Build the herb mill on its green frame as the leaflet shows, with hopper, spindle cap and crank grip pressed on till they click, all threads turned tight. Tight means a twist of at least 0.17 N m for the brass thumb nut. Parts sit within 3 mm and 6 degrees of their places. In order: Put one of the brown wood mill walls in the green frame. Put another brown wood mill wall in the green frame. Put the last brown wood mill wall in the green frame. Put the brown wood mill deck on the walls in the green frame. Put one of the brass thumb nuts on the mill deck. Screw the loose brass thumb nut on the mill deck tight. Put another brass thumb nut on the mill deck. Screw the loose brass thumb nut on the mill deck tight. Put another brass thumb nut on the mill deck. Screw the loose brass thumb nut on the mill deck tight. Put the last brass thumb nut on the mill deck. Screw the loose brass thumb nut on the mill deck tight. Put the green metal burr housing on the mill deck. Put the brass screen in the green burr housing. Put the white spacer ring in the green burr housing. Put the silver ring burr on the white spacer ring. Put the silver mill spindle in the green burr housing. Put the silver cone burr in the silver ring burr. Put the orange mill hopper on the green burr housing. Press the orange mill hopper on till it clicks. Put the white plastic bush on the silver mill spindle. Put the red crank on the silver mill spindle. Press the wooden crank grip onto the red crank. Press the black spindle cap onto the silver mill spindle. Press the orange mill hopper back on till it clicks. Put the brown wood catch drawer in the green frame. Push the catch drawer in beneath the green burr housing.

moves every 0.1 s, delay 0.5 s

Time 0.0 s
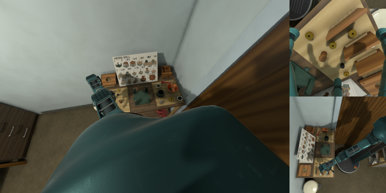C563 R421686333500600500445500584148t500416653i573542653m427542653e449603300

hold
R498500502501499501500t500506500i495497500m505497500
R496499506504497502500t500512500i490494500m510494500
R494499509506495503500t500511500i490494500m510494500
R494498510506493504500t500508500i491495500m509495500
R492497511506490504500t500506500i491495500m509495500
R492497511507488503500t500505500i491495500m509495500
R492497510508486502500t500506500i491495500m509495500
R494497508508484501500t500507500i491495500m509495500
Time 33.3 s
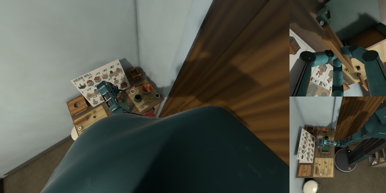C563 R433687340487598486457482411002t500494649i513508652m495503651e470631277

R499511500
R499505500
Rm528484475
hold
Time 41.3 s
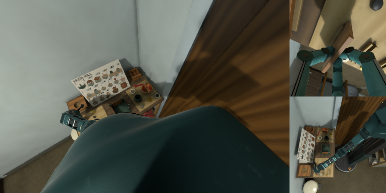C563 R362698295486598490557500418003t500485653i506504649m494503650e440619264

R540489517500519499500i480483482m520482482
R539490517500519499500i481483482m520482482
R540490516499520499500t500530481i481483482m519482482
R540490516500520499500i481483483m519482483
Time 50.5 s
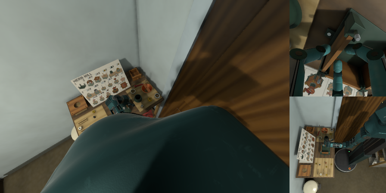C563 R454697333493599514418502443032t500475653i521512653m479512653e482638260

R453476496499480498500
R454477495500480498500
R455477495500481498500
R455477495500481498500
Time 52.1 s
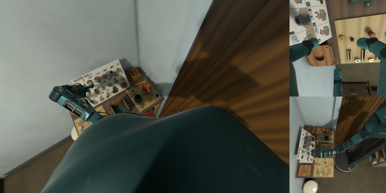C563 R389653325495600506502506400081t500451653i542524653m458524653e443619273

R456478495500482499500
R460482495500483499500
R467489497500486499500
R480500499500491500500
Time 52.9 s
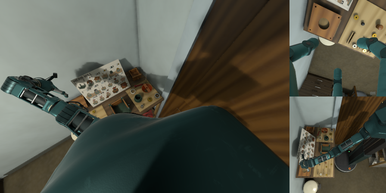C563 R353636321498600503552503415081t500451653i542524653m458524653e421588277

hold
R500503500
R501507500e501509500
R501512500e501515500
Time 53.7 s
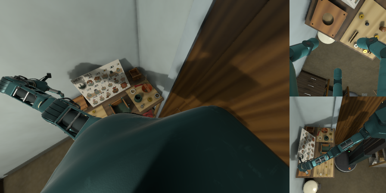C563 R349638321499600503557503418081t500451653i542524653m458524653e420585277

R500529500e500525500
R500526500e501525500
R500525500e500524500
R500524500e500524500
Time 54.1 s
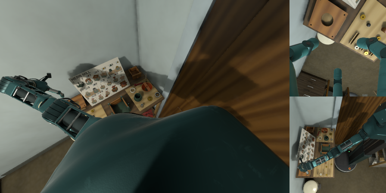C563 R349638321498600503557503418081t500451653i542524653m458524653e420586277

R500523500e500524500
R500523500e500524500
R500523500e500524500
R500524500e500524500
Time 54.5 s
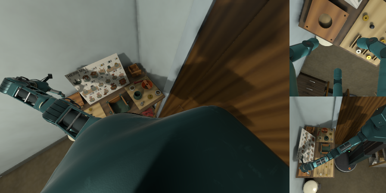C563 R349639321499600503557503418081t500451653i542524653m458524653e420586277

R500524500e500524500
R500523500e500524500
R500522500e500524500
R500523500e500524500
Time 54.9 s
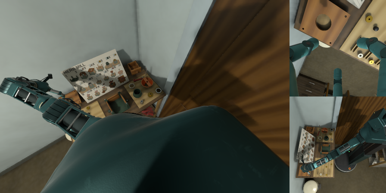C563 R349639321499600503557503418081t500451653i542524653m458524653e420587277

R500524500e500524500
R500524500e500524500
R500524500e500524500
R500524500e501524500
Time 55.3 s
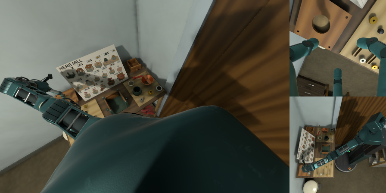C563 R349639321499600503557503418081t500451653i542524653m458524653e420587277

R500524500e501524500
R500521500e500524500
R500517500e500523500
R500512501e500516500
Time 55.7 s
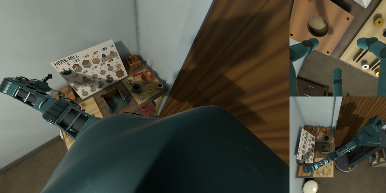C563 R349639321499600503557503418081t500451653i542524653m458524653e420587277

R500507500e500508500
hold
hold
hold
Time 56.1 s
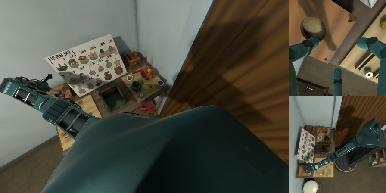C563 R349639321499600503557503418081t500451653i542524653m458524653e420586277

hold
R500508501
R500515501
R500519501500499501500
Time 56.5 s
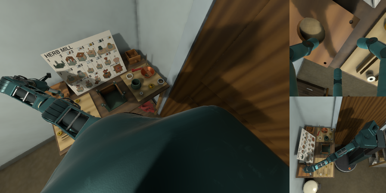C563 R349637321498600503557503418081t500451653i542524653m458524653e420585277

R500519500
R501517500
R500512500
R500507500
hold
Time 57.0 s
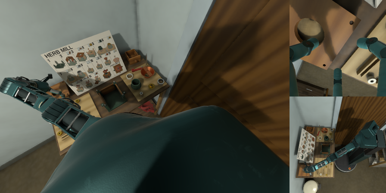C563 R349641321499600503557503418081t500451653i542524653m458524653e420585277

hold
hold
R500499500t500503500i498499500m502499500
Rt500509500i493496500m507496500
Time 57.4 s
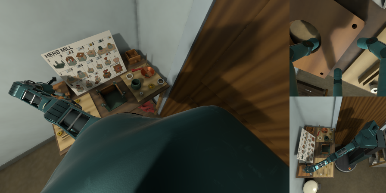C563 R349648321498600503557504418081t500451653i542524653m458524653e420586277

Rt500512500i490494500m510494500
Rt500511500i489494500m510494500
Rt500507498i492495498m508495498
Rt500514495i482490493m517490493
Rt500524491i472484487m528484487
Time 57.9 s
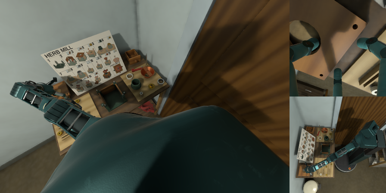C563 R349648321498600503557504418080t500452653i542524653m458524653e420587277

Rt500527489i474485487m526485487
R500499500t500530489i481488491m519488491
R500497500t500528490i489492495m511492495
R500494500t500528491i484491492m516491492e499489501
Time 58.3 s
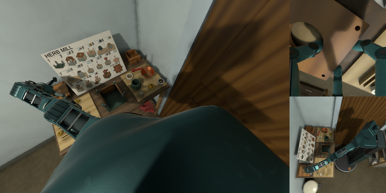C563 R349648321498600503557504418058t500462653i532518652m468518652e420587277

R500488500t500527491e499483501
R500482500i485491493m515491493e499480500
R501479500e500480500
R500474500e500477500
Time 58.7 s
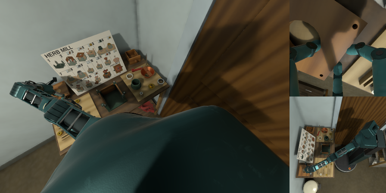C563 R349647321498600503557504418045t500459652i522513648m478513648e420587277

R500470501t500526492i486492494m514492494e500476500
R500469500e500477500
R500471500i487492494e500477500
R500475500e500477500
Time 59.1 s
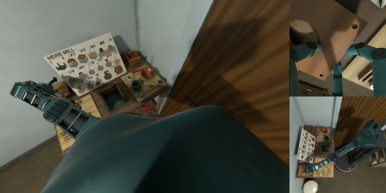C563 R349648321498600503557503418044t500458652i522512648m478512648e420586277

R500476500e500477500
R500477500e500477500
R500476500e500477500
R500476500t500525492i488493494m512493494e500477500
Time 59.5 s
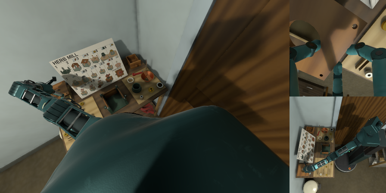C563 R349646321498600503557503418044t500458653i521512648m479512648e420585277

R500475500e500477500
R500475500e500477500
R500475500e500477500
R500476500e500477500
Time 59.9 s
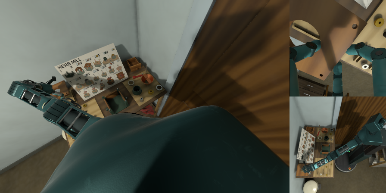C563 R349646321498600503557503418044t500458653i521512648m479512648e420586277

R500477500e500477500
R500477500e500478500
R500477500e500479500
R501478500e500479500
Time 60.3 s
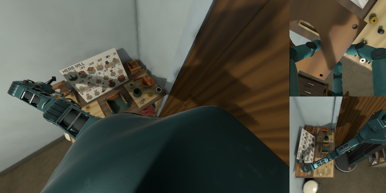C563 R349646321498600503557503418044t500458653i521512648m479512648e420585277

R501476500e500478500
R500475500e500477500
R500476500e500477500
R500477500e500477500
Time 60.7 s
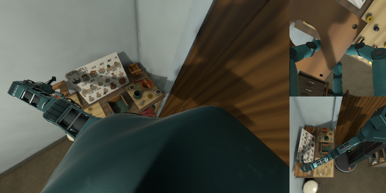C563 R349646321498600503557503418044t500458653i521512648m479512648e420586277

R500478500e500476500
R500481500e499476500
R500486500e499482500
R500491500e500490500
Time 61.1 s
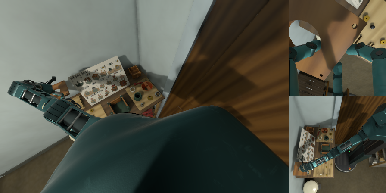C563 R349646321498600503557503418044t500458653i521512648m479512648e420585277

Re500498499
R500498500
hold
hold
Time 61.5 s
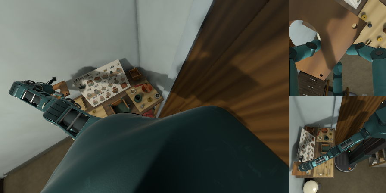C563 R349648321498600503557503418044t500458653i521512648m479512648e420585278

R504491500501503500500
R509486499501506500500
R519494498501511500500
R528508497501515500500
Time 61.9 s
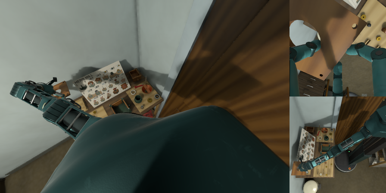C563 R349648321498600503557503418044t500458653i521512648m479512648e420586277

R534517497501518500500
R534518498501520500500
R535518498501520500500
R535519498501520499500
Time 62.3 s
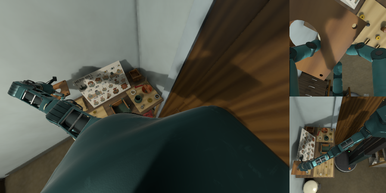C563 R351645321498600503553504415044t500458653i521512648m479512648e423592276

R535519497500519499500
R534519497500519499500
R534519498501519500500
R534519498501519500500
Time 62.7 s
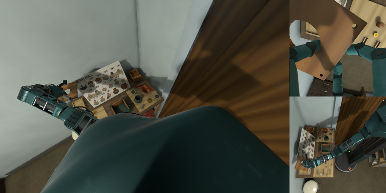C563 R363650320498600505533505406044t500458653i521512648m479512648e429604273

R535519498501519499500
R535519497501519499500
R534519497501520499500
R534519497500520499500
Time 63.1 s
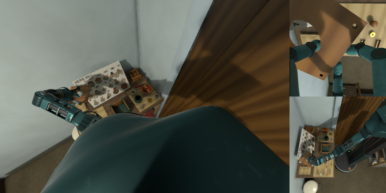C563 R379659319500600505502505400044t500458653i521512648m479512648e438616270

R534519498500519500500
R535519498501519500500
R535519498501519499500
R535518497501519499500
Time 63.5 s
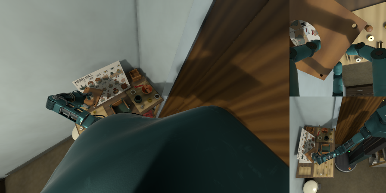C563 R391666318501600506479506403044t500458653i521512648m479512648e444621268

R534518497501519499500
R532518498501519499500
R529516498500517499500
R526514498500514500500
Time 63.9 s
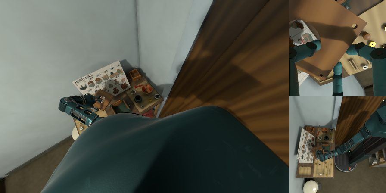C563 R405674317503600506453506412044t500458653i521512648m479512648e452627266

R521513498500511500500
R516512499501509499500
R509510499
R504509499500502499500
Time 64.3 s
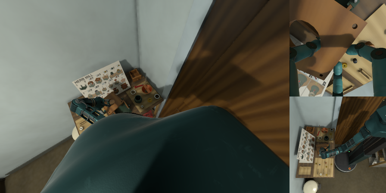C563 R419682316505600506431508428044t500458653i521512648m479512648e459631265

hold
R500501501
hold
hold
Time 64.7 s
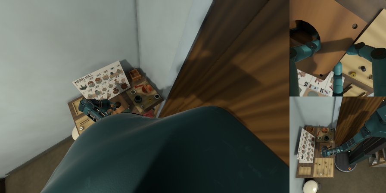C563 R428688316506600505419507441044t500458653i521512648m479512648e464633264

R500502499
R500505498501500499500
R499507498
R499506499
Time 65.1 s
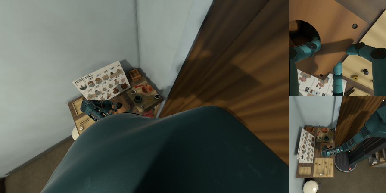C563 R429690316506600505418508443044t500458653i521512648m479512648e464633264

R499504500
hold
R500500500
R500500499
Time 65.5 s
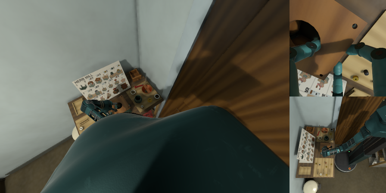C563 R429691315507600505418508443044t500458653i521512648m479512648e464633264

R501500499
R501500500
R501500501
R500501501
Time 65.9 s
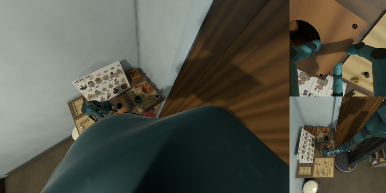C563 R429693315507600505418509443044t500458653i521512648m479512648e464633264

R499501500
R500502500
R500501499
hold
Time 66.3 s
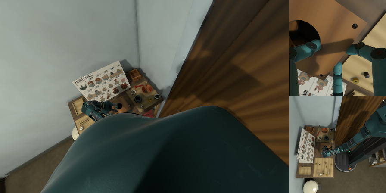C563 R429694315507600505418509443044t500458653i521512648m479512648e464633264

hold
hold
R500502500
R500505500
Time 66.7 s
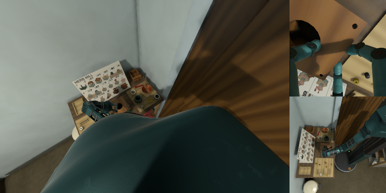C563 R429695315507600505418509443044t500458653i521512648m479512648e464633264

R500506500
R500505500
R500504500
R500504500
hold
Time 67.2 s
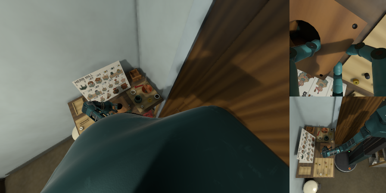C563 R429696315507600505418509443044t500458653i521512648m479512648e464633264

hold
hold
R500500500t500523493i490494496m510494496
Rt500512497i502501501m498501501
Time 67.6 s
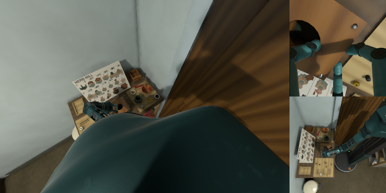C563 R429698315507600505418509443044t500458653i521512648m479512648e464633264

Rt500499500i515509504m485509504
Rt500494500i519511504m481511504
Rt500494500i519511503m481511503
Rt500495500i510506501m491505501
Rt500499500i503502500
Ri499500500
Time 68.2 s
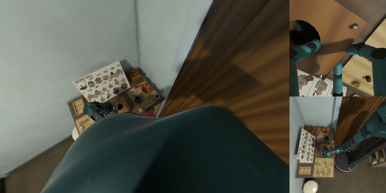C563 R429698315507600505418509443047t500458653i523513649m477513649e464633264

Rm501500500
R500499500
hold
hold
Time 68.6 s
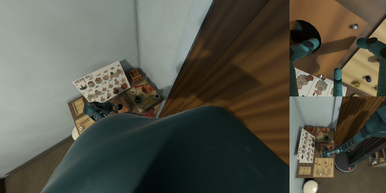C563 R429698315507600505418509443081t500452653i543525653m458524653e464633264

hold
R500489500t500506500i495497500m505497500
R499479500500499500500t500511500i490494500m510494500
R491473501500494501500t500512500i489494500m511494500
R483475501499488500500t500512500i489494500m511493500
R476482502499483500500t500506500i495497499m505497499
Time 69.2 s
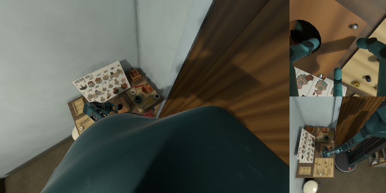C563 R429698315507600505418509443080t500452653i542524653m458524653e464633264

R473490503499481500500t500508497i489494496m511494496
R472495503498481501500t500502500i497499500m503498500
R472495503498481501500t500503501i497498501m503498501
R473495502499481501500t500505499i494497498m506497498
